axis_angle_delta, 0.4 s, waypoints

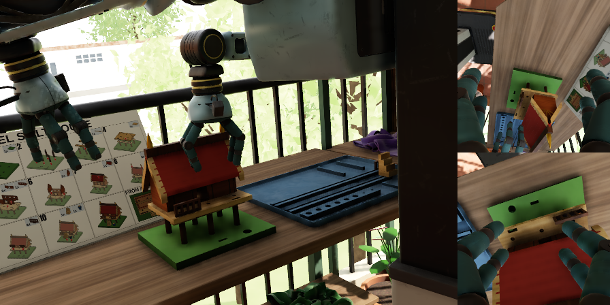R 369 3 184, 1 1 -100, 47 88 1, 63, tips 19 -40 131, 19 39 131, -19 39 131, -19 -39 131. L 424 278 258, 2 -21 -98, 100 7 0, 112, tips 19 66 131, 19 -66 131, -19 -66 131, -19 66 131. Base. Camera -298 556 398, 73 -65 -23, -68 -73 -11

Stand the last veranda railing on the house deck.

right position: -1.8 -14.3 0.6; rotation: -0.01 0.01 -1.00 39.0; gripper: 6.6; thumb: -0.1 -0.1 0.0; index: 0.0 0.1 0.0; middle: 0.0 0.2 0.0; ring: 0.0 -0.2 0.0
left position: 0.0 -0.1 0.0; rotation: 0.26 0.11 0.96 0.4; gripper: 11.1; index: 0.0 0.1 0.0; middle: 0.0 0.1 0.0; ring: 0.0 0.1 0.0
base: 0.0 0.0 0.0
